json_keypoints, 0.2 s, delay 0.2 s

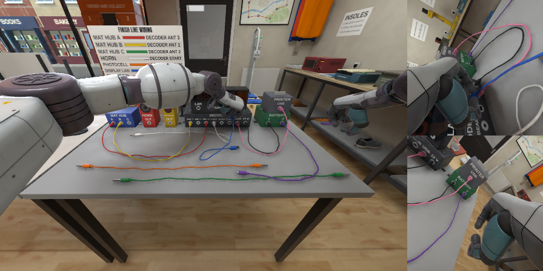R 698 -500 146, 10 -26 -96, 99 0 10, 5, tips 24 40 133, 26 77 136, 9 54 93. L 918 -146 84, 46 -5 -88, -4 100 -8, 1, tips 23 -44 132, 27 -75 135, 9 -56 78. Base. Head 0 33. Camera 267 0 397, 84 0 -55, 0 -100 0
{"right": {"points": [686.6, -469.1, 260.8, 685.7, -500.4, 144.3, 710.8, -500.3, 146.8], "thumb": [24.5, 39.8, 133.2], "index": [26.2, 76.9, 135.7], "middle": [8.9, 54.1, 92.5]}, "left": {"points": [862.9, -139.6, 190.5, 918.0, -135.5, 83.5, 918.8, -156.4, 85.2], "thumb": [23.3, -44.1, 132.2], "index": [26.5, -75.2, 135.2], "middle": [8.9, -55.7, 78.5]}, "base": [0.0, 0.0, 0.000], "head": [0.000, 0.577]}

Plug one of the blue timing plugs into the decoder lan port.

{"right": {"points": [686.8, -469.3, 260.4, 685.9, -500.5, 143.9, 711.1, -500.4, 146.4], "thumb": [24.4, 39.9, 133.2], "index": [26.4, 77.2, 135.6], "middle": [8.9, 54.4, 92.4]}, "left": {"points": [859.7, -139.9, 172.6, 915.8, -136.7, 66.1, 916.4, -156.6, 67.7], "thumb": [25.5, -56.1, 126.8], "index": [28.5, -62.6, 128.7], "middle": [8.9, -55.7, 78.4]}, "base": [0.0, -0.1, 0.000]}
